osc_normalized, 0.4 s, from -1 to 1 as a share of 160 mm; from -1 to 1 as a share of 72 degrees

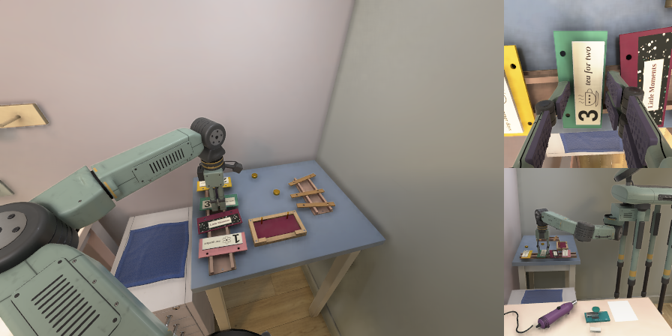R 691 -8 37, 0 0 -100, -100 6 0, 44. Base. Camera 241 -20 499, 78 -18 -60, -23 -97 0

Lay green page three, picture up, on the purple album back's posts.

[0.000, -0.001, 0.003, 0.000, 0.000, 0.000, 0.59, 0.000, 0.000, 0.000]
